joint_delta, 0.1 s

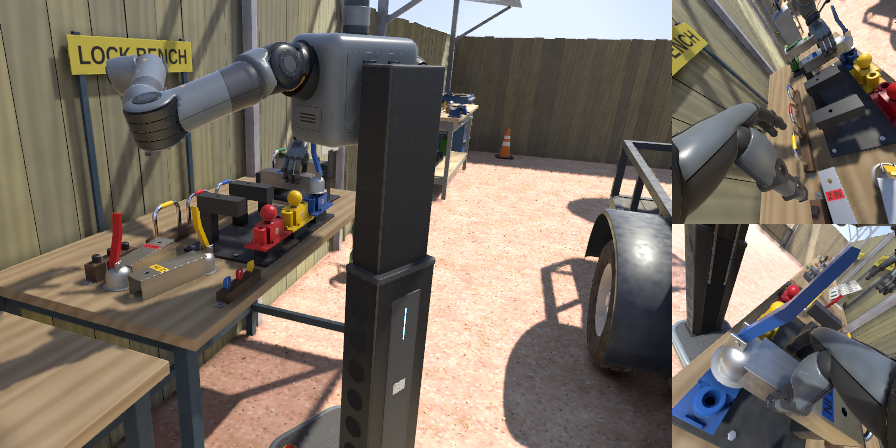R joints 33 42 -31 86 90 -93 -84, 517 -198 1017, -3 0 -100, -45 89 1, 52, tips 17 12 124, 27 80 125, 6 81 125, -16 81 122. L joints -15 70 19 129 89 -70 -19, 450 340 1190, 0 0 -100, -70 71 1, 88, tips 17 6 123, 28 -99 125, 6 -99 125, -17 -99 121. Torso joints 863. Base. Camera -841 856 1437, 70 -64 -33, -67 -75 3

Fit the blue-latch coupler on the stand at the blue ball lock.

R498497496495495505496485t503535491i500480496m500489497r497496500 L497498503501500500498501t500500500i500500500m500501500r500501500 B500500500
